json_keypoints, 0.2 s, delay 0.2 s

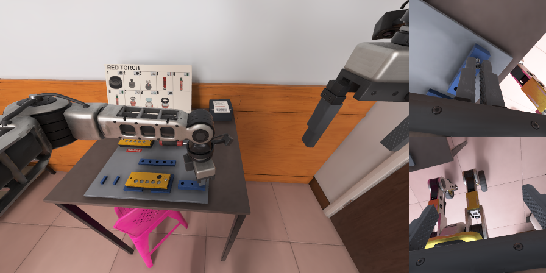R 301 -205 313, 0 0 -100, 0 -100 0, 110. L 382 32 57, 0 0 -100, -95 -32 0, 7. Base. Camera 124 5 461, 75 5 -66, 6 -100 0
{"right": {"points": [300.7, -205.5, 433.5, 300.7, -140.4, 313.5, 300.6, -270.4, 313.4]}, "left": {"points": [382.0, 31.9, 176.5, 368.7, 27.8, 56.6, 394.5, 36.6, 56.5]}, "base": [0.0, 0.0, 0.000]}

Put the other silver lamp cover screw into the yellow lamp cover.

{"left": {"points": [382.3, 47.6, 203.2, 373.6, 42.7, 83.2, 390.7, 53.0, 83.2]}, "base": [-0.3, 0.0, 0.000]}
